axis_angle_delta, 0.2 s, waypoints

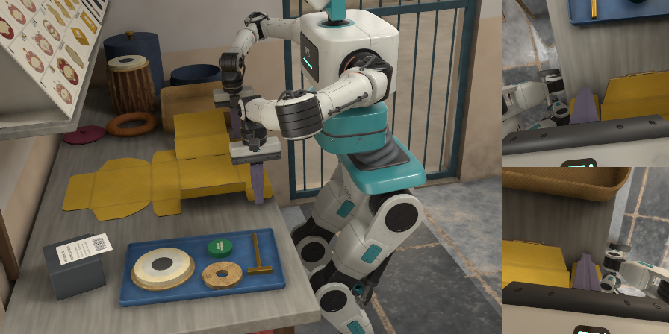R 339 -253 22, -1 -5 -100, -100 0 1, 0. L 335 183 22, 0 5 -100, 100 2 0, 0. Base. Camera 503 1495 803, -10 -88 -46, -99 15 -6

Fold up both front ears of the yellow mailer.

right position: 0.0 1.3 1.9; rotation: 0.98 -0.06 0.16 3.1
left position: 0.0 -1.3 2.0; rotation: -0.99 -0.11 0.00 3.2
base: 0.0 0.0 0.0
